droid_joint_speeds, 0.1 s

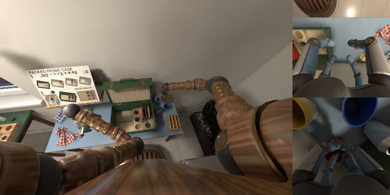R joints 39 68 -127 74 76 -42 -54, 677 -239 82, 8 12 -99, -18 98 10, 8, tips 0 -16 178, 6 -2 178, 1 12 180, -15 0 179. L joints 106 -31 -64 134 -30 -115 -105, 389 375 298, 0 0 -100, -71 71 0, 65, tips 0 42 179, 42 0 179, 0 -42 179, -42 0 179. Torso joints 633. Base. Camera 106 -11 1083, 53 -7 -84, -13 -99 0

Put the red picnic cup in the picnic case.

[0.04, 0.05, 0.01, 0.08, 0.00, -0.04, 0.02, 1.00, 0.000, 0.000, 0.000, 0.000, 0.000, 0.000, 0.000, 0.000, 0.000, 0.000, 0.000, 0.000, 0.00, 0.00, 0.00, 0.00, 0.00, 0.00, 0.00, 0.67, 0.000, 0.000, 0.000, 0.000, 0.000, 0.000, 0.000, 0.000, 0.000, 0.000, 0.000, 0.000, 0.000, 0.000, 0.000, 0.00]
